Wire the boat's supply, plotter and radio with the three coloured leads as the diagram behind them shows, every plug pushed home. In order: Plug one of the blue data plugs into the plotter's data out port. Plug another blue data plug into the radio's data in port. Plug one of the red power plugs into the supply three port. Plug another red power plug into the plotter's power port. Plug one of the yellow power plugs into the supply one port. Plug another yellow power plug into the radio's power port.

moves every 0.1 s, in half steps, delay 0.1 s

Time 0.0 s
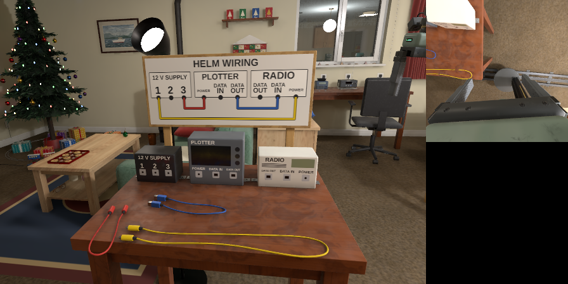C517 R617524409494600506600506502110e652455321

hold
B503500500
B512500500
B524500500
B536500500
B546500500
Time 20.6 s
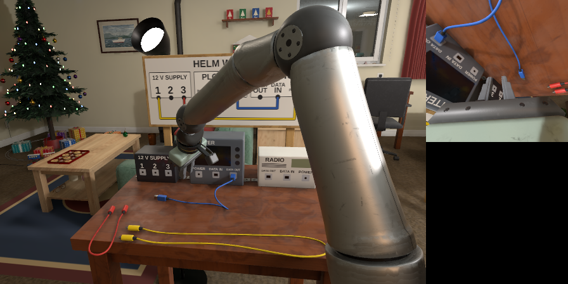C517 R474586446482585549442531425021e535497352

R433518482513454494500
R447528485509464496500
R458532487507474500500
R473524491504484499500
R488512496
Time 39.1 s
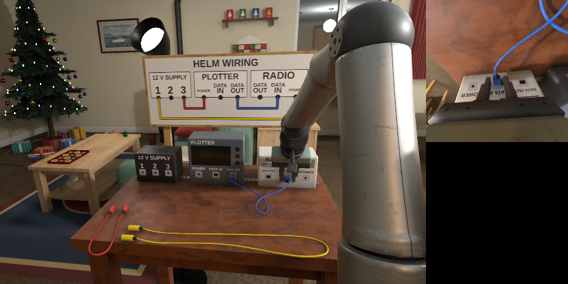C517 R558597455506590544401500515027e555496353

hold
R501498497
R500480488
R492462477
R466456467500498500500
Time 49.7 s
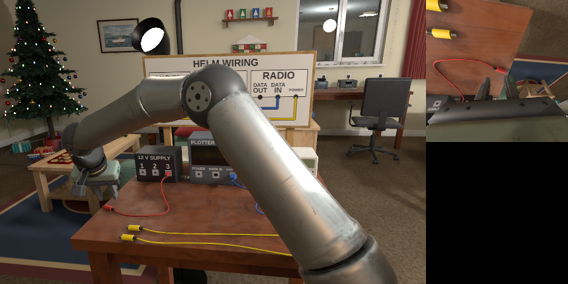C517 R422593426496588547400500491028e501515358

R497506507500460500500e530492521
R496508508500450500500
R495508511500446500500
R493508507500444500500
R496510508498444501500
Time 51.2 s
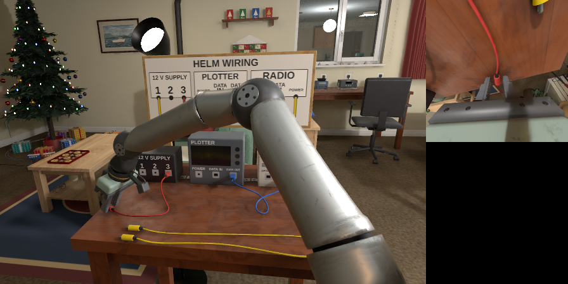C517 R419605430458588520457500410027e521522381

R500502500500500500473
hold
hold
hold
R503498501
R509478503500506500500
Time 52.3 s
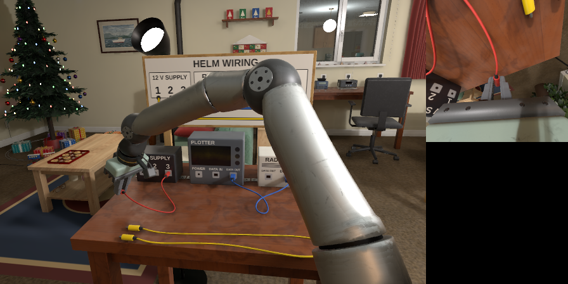C517 R430592434462588528440500420013e526514374

R600496535500556500500
R601496534500558500500e515468461
R603498533499558498500e512476468
R606500534499558498500e507480471
R603500533500556500500e505484475
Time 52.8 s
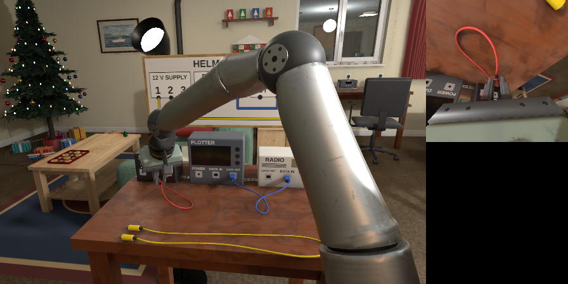C517 R459590443482589543407500463013e531504363

R598500533502554499500e503490483
R586510539501550497500
R568520549499544498500
R539528549500528500500
R516528542500514500500
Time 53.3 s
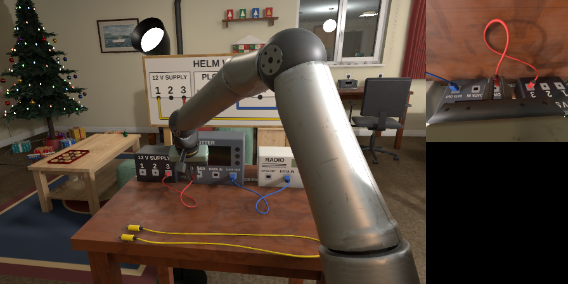C517 R482593454504589546400500509013e531503361

R506518527500508500500
R503510515
hold
hold
R500498500
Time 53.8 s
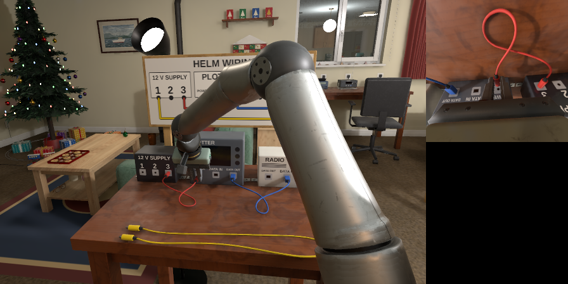C517 R483597460506589546401500514013e528507367

hold
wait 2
R500500512500502500500
R502500521
R502502521
R502500518
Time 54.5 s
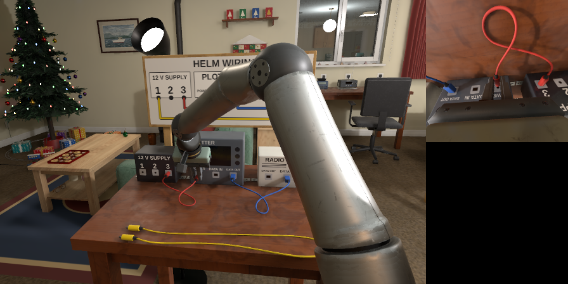C517 R484597462507589546401500515013e528508368

R504500517
R502500521
R503500522
R502500525
R504500524
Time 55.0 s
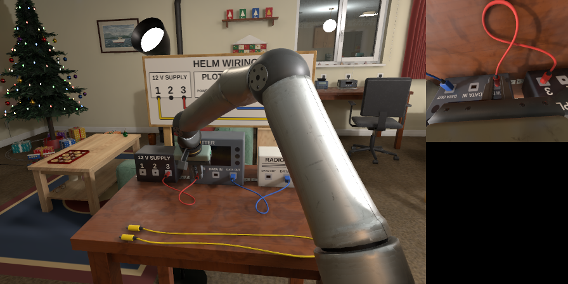C517 R484597465507589544401500515013e528510371

R502500518
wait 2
R501500509
R500500500
hold
R500500500502502499514
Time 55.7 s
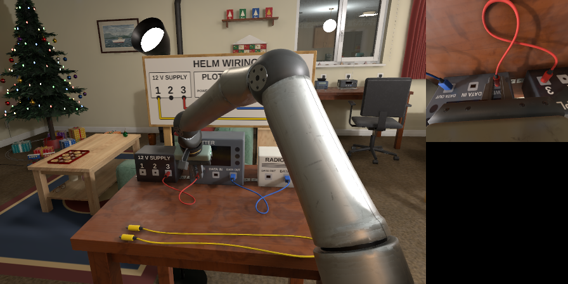C517 R484597466507589545401500515013e528510371

hold
hold
hold
hold
hold
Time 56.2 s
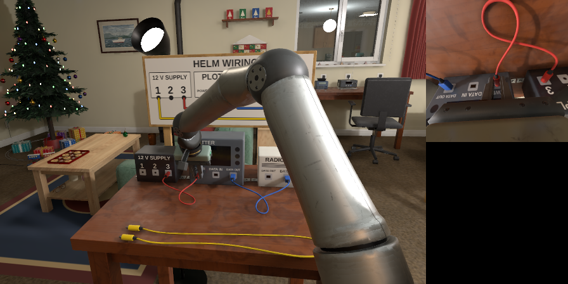C517 R484597466507589546401500515021e527510370

R499496496
R497478485
R494460473500496500500
R483454456500484500500e525470465
R473460444500470500500
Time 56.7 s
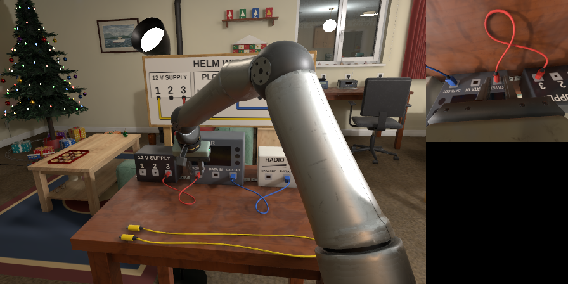C517 R483591461506589546401500512027e528507367

R464476438503454501500
R457492435503446501503
R454498434500442500500
R453500433500442500500
R453500433500442500500
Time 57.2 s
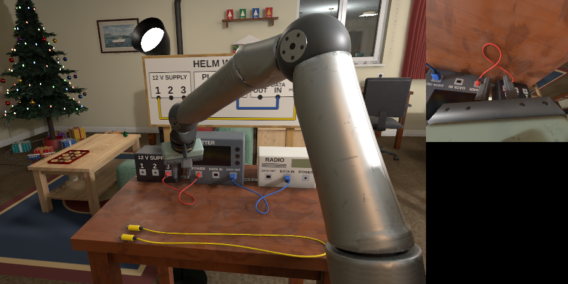C517 R472586443484588545406500465030e536499356

R453498433500442500500
R456500433501442502500
R457498430499442503503e537500509
R457498430499442503500e538506521
R458500432500442500500
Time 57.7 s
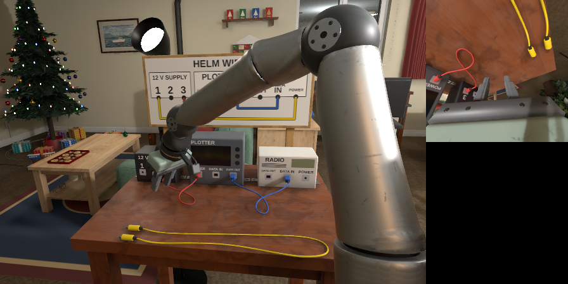C517 R459586424461587530439500421033e544497354

R457508430500444500500
R462518434499448503500
R469528446499458503500
R475532459498472501500
R484524475500484500500
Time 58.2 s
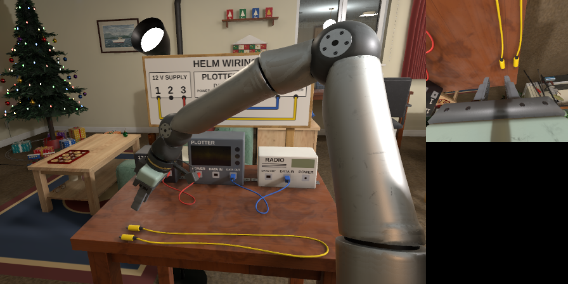C517 R449591407451587510481500402033e550501362

R492514488500492500500
R498506494
hold
hold
hold
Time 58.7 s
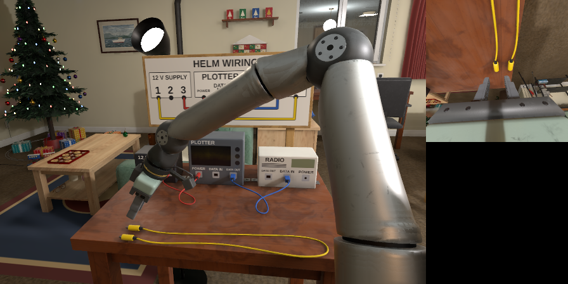C517 R447593404450587507487500401033e550503365

R501500502500498500500
hold
hold
hold
R498522501500500500494
R498544501
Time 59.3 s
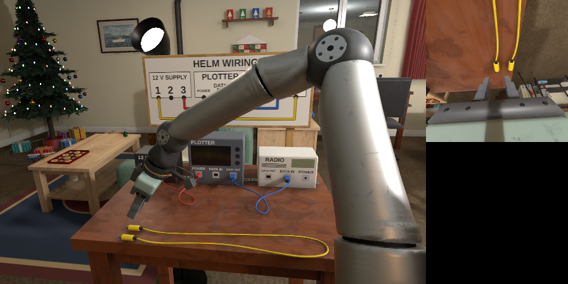C517 R447593405450587506488500401033e550503366

R496550501
R497542499500498500500
R498530501
R498516501
hold
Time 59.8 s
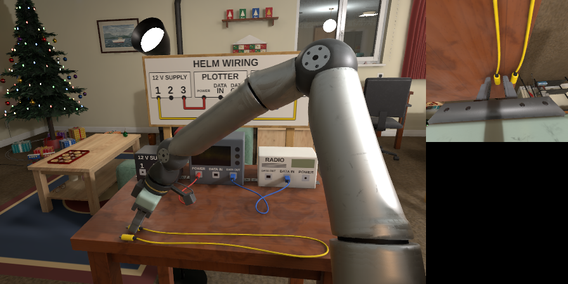C517 R446604405450587506489500401027e547507371

R500500500500500500473
hold
R500500500
hold
R501496502500502500500
R497476509500506500500
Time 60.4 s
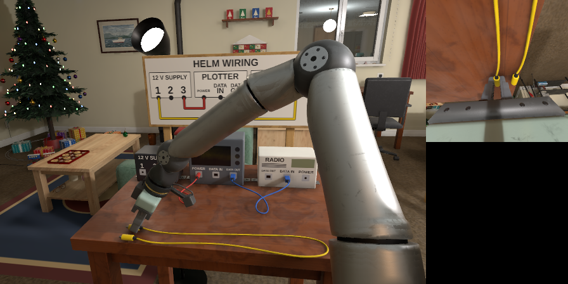C517 R446605405450587506489500401013e546507371

R492454520500514500500
R488440537500526500500
R482438553500536500500e475484469
R480458564499548498500e457490475
R478484569499556498500
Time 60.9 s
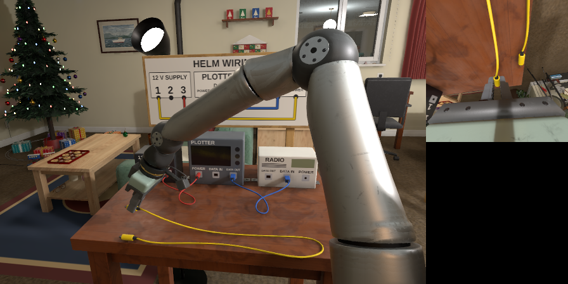C517 R444593413452587515470500405013e543503365

R477496570502558499500
R478498572502558499500
R479498571502558499500
R479500571500560500500
R478500569500560500500
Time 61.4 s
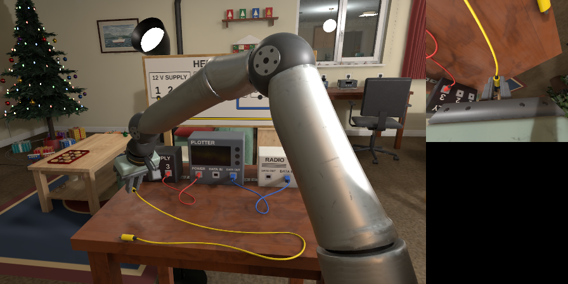C517 R438590432468587537424500434013e525505362

R479500571502560499500
R481500570502558499500
R481504570500558500500
R487512571500554500500e434582541
R493520569502546499500
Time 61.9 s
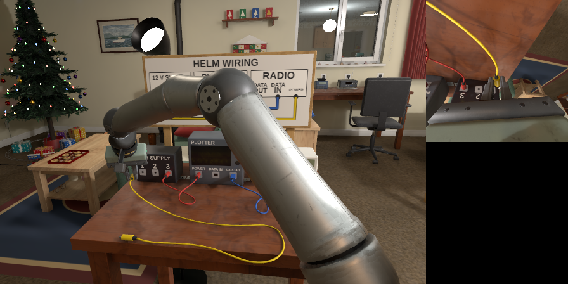C517 R432590452493588547401499486013e504519367

R502528561502532499500
R504530546500518500500
R505520530500510500500
R502512518
R500504507
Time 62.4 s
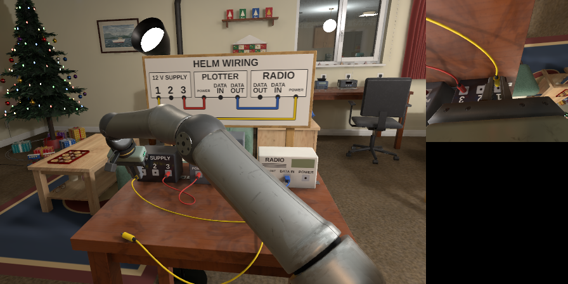C517 R432596466507588547401500514013e494538376

hold
hold
R500500500500502500500
hold
hold
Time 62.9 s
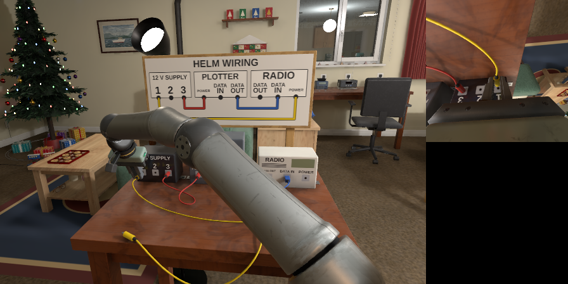C517 R432597467507588548401500514013e494540377

hold
hold
hold
hold
hold
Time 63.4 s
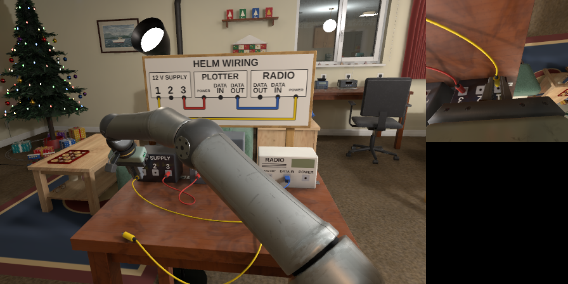C517 R432597467507588547401500515013e493540377

R501500509
R501500516503500501500
R502502518
R502500518
R502500518
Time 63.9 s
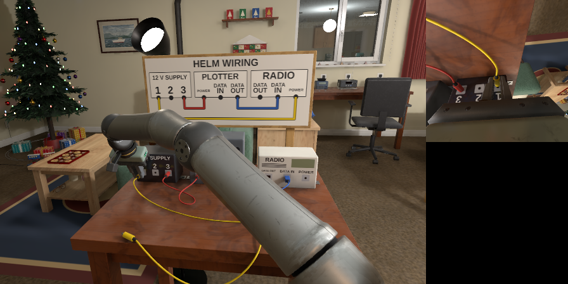C517 R433597470507587548401500515013e493542378

R502500518
R504502521
R504502524
R504502524503498501500
hold
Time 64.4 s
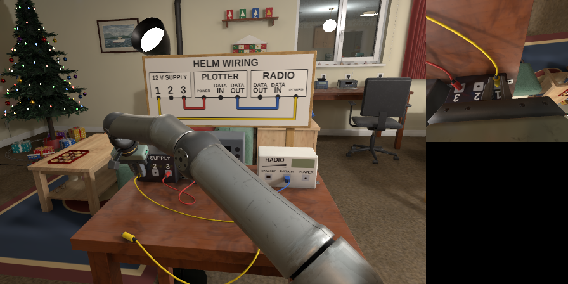C517 R433597472507588547401500515013e492548380

hold
R500500507
R500500500
R500500500
R500500500500500500514
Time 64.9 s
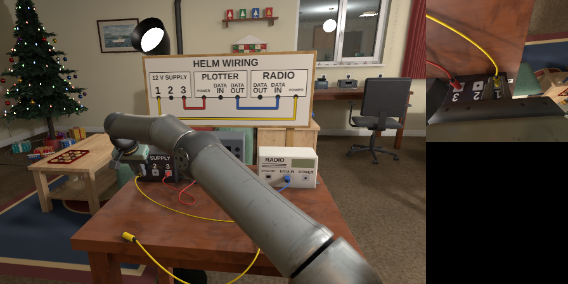C517 R433597473507588548401500514013e492546380

hold
hold
hold
R501496497
R498478487
R497460471500498500500
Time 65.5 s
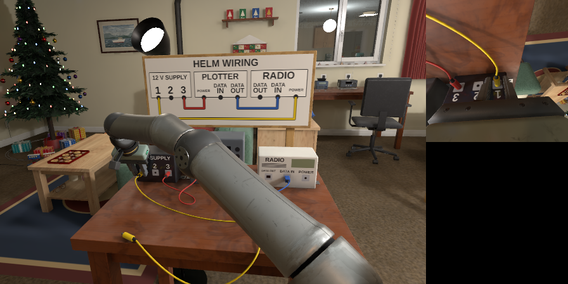C517 R433597473507588548401500514027e493546380

R500454450500486500500
R506460432500470500500
R511474419498456501500
R514492412497446499503
R517498410497442499500e581418463
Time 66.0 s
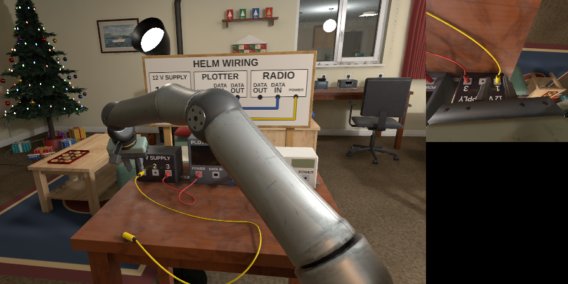C517 R434587457496587548400500493027e503522369

R516500408497442499500e578436470
R517500410496444498500e572448472
R516500408496444498500
R519500409496442498500
R519500409496442498503
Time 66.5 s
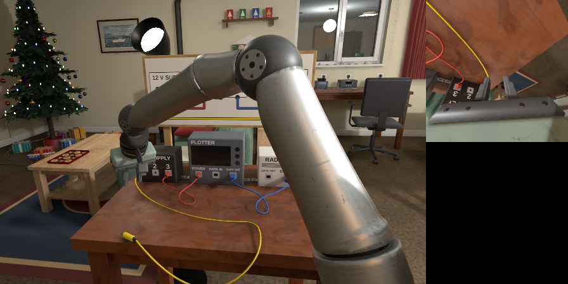C517 R438586432473588538419500441030e523504359

R519500409496442498500
R519502409496442498500
R518508411497444499500
R518518419499450498500
R515528435498460497500e529502512
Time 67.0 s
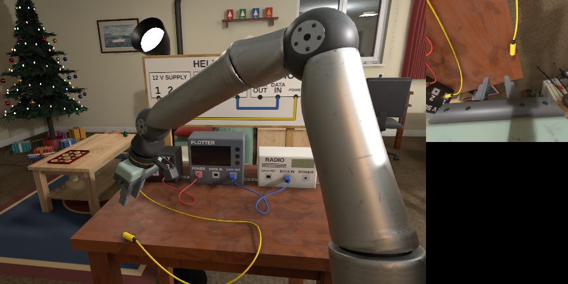C517 R443587406458589518462501408033e539497353

R511532455497472499500
R507526474497484499500
R503514486499492498500
hold
R500500500
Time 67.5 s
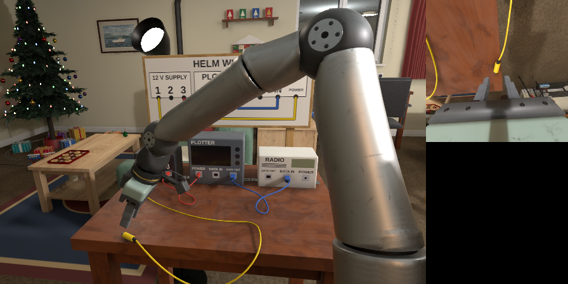C517 R446593395457590507485501401033e543498355

hold
R500500500
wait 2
R500510500501512504494
R497522499501526509500
R497530499503534512500
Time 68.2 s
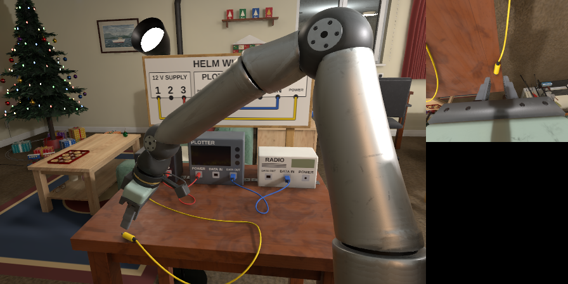C517 R446595395455589510478500402027e543498355

R498532501503538512500
R499532498504526509500
R499532498503512505500
R499524503
R498514501
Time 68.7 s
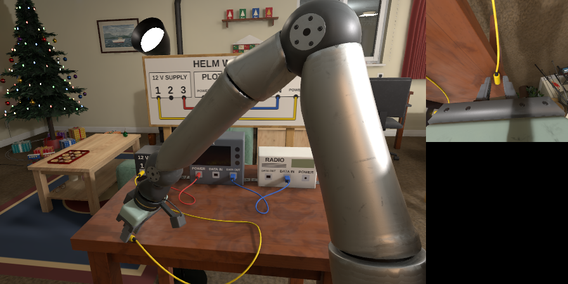C517 R445604395452585523457500410027e535496348

hold
R500502500500500500473
hold
hold
hold
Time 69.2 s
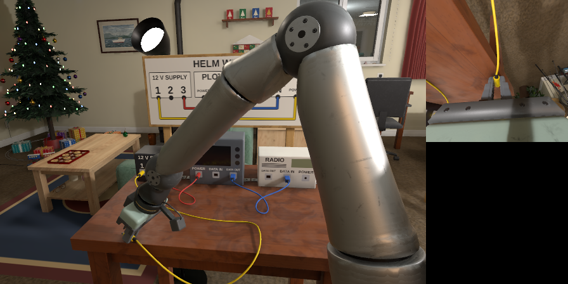C517 R445605395452585523457500410012e534496349

R500498500
R509478503499504498500
R522454507499510498500
R543438515499518498500
R564436525498524497500
R586458532498526497500
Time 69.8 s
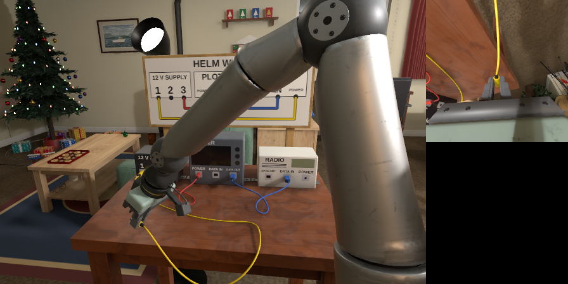C517 R453594398456585527447500415012e539493342

R599486538498526497500
R603498537498526497500
R606500538498528497500
R606500538498528497500
R606500538496528498500
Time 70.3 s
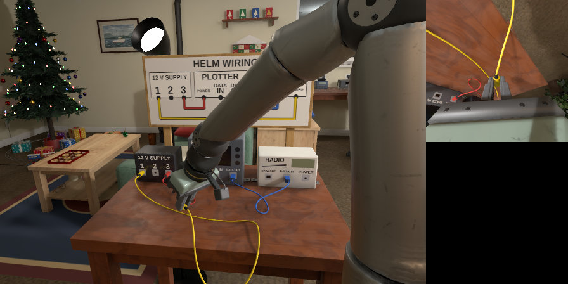C517 R481591408466587536427500431012e546490328

R607500535496528498500
R605500536498528497500
R606500538498526497500
R606500538498526497500
R605500536496528498500
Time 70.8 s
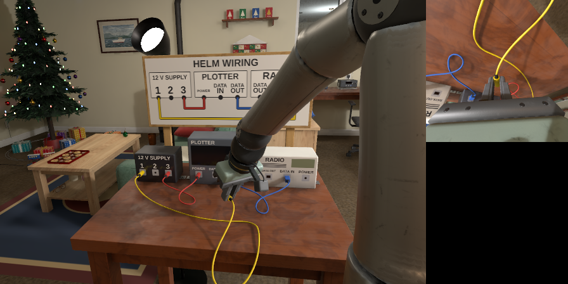C517 R510591418478589540412499453012e548489323

R605500536496528498500
R605502536496528498500
R605500536498528497500
R607500535498528497500
R607500535497528499500
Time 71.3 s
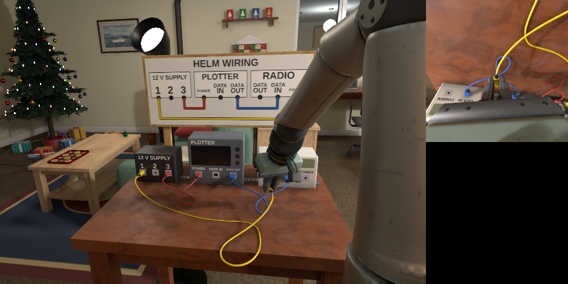C517 R540591428490590542402500478012e551489326

R605500536497528499500e528506532
R603502537497526499500
R593510544497526499500
R573520553497526499500
R544526552497522499500
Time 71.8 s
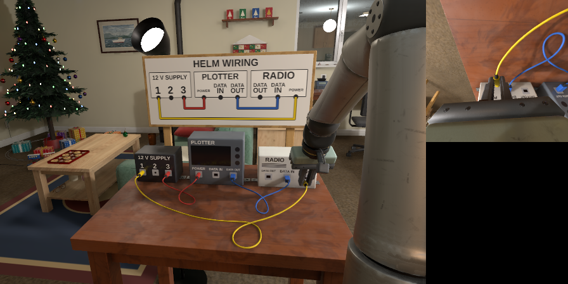C517 R568592439501592540400499504012e558491337

R517528544499514498500
R504520528499508498500
R503510515500504500500
hold
hold
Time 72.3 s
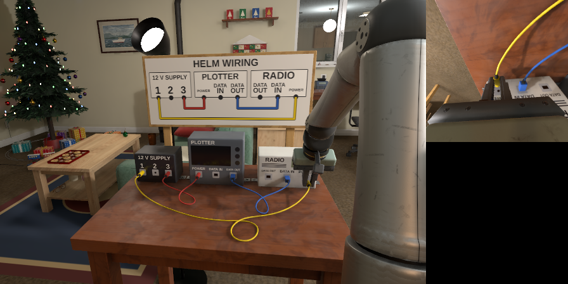C517 R572598447505592538401500514012e562495349

hold
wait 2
R499500510
R502498521502500499500
R502500521
R502500518
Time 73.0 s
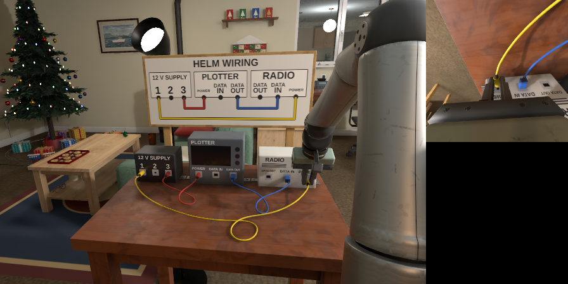C517 R572597450505592539401500514012e562496350

R502500518
R503500519
R503500522
R502500525
R503500527
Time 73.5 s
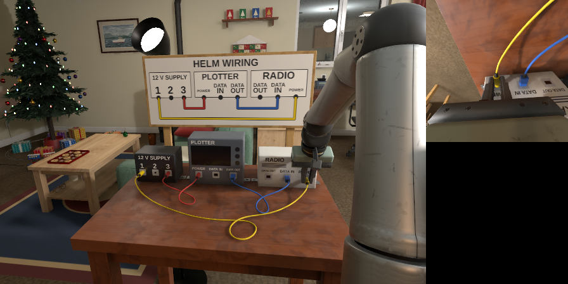C517 R573597452505593536401500514012e563497353

hold
hold
R503500529
R503500534
hold
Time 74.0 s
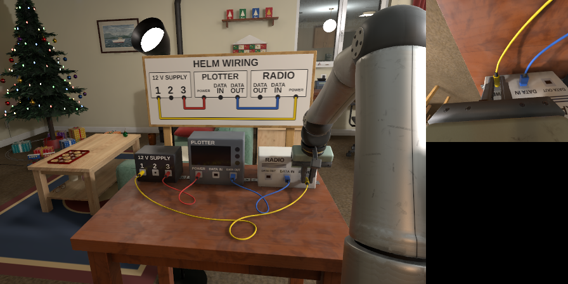C517 R573597453505593535401500514013e563498354

hold
R503502522
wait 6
R499502498
R495502474
R494500458
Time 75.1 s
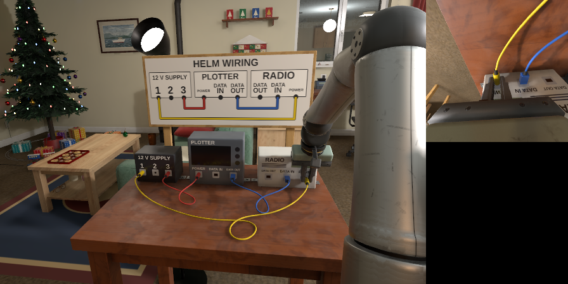C517 R573597454505592538401500514012e563498354

R494500458498500501500
R499502458489500502500
R502502448481502503500
R502512444475502502500
R501520447475500502500
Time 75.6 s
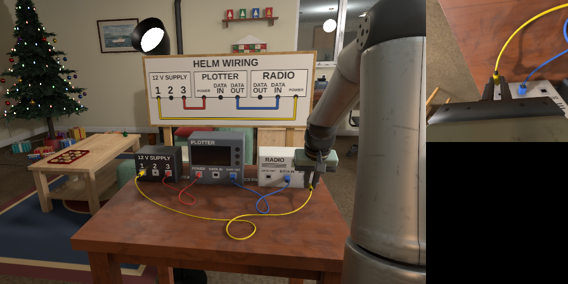C517 R572597442504595532401500515012e561494346

R500528464483500504500
R502532482e513506513
R501524494497500499500e512504511
R501514497
hold
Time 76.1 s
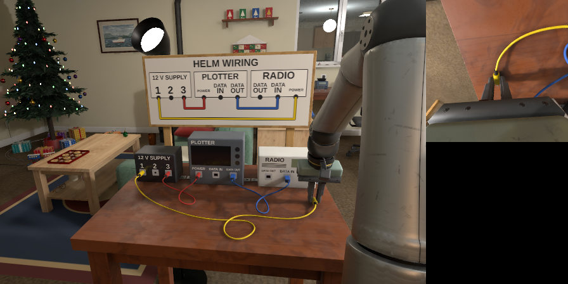C517 R572604433503598520401500515012e563495348

R502502499500500500514
hold
hold
hold
R500496500
